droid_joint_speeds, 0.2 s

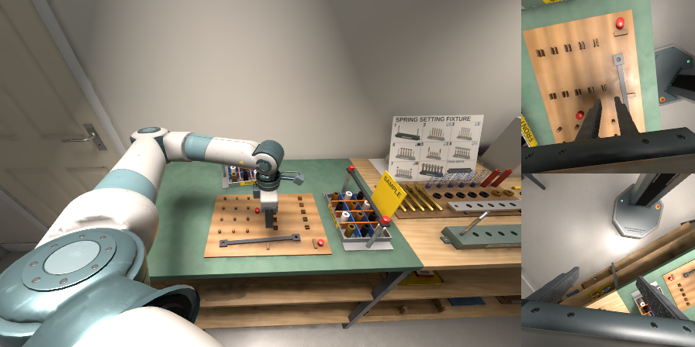R joints 123 56 -95 124 -62 98 -111, 444 -275 329, 0 0 -100, 0 100 0, 128. L joints 74 58 -79 131 -100 92 19, 461 271 73, 3 -2 -100, -80 -60 -1, 29. Torso joints 726. Base. Head 37 39. Camera 123 52 603, 62 47 -63, 60 -80 0

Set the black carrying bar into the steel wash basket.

[0.00, 0.00, 0.00, 0.01, 0.00, -0.01, 0.00, 0.00, -0.04, -0.21, -0.11, 0.13, -0.13, -0.01, 0.45, 0.77, 0.003, 0.000, 0.000, 0.00, 0.00, 0.00]
